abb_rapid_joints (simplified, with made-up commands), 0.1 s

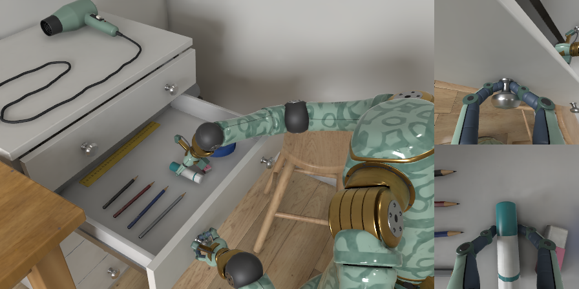R joints 89 7 -72 77 37 -84 154, 584 43 533, 50 0 -87, 1 -100 0, 21, tips 0 -16 97, 0 16 97. L joints -11 46 18 140 47 -41 133, 408 218 553, 80 -36 -48, -2 -81 59, 6, tips 0 9 94, 0 -8 94. Torso joints 6. Camera 103 655 1263, 40 -66 -64, -85 -53 2
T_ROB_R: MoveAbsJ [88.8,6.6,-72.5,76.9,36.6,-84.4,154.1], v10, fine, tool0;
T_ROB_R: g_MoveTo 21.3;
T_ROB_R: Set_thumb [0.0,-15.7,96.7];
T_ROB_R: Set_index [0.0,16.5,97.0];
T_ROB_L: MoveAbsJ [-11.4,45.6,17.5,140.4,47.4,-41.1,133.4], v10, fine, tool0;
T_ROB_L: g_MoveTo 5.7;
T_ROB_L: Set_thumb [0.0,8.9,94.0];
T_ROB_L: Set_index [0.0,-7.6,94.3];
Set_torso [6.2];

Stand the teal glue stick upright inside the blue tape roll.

T_ROB_R: MoveAbsJ [89.1,8.8,-72.1,81.2,35.7,-85.9,155.0], v200, fine, tool0;
T_ROB_R: g_MoveTo 6.4;
T_ROB_R: Set_thumb [0.0,-12.0,95.8];
T_ROB_R: Set_index [0.0,11.0,95.4];
T_ROB_L: MoveAbsJ [-11.7,45.7,17.6,140.3,47.8,-40.4,133.0], v20, fine, tool0;
T_ROB_L: g_MoveTo 0.1;
T_ROB_L: Set_thumb [0.0,-4.1,86.9];
T_ROB_L: Set_index [0.0,9.7,85.3];
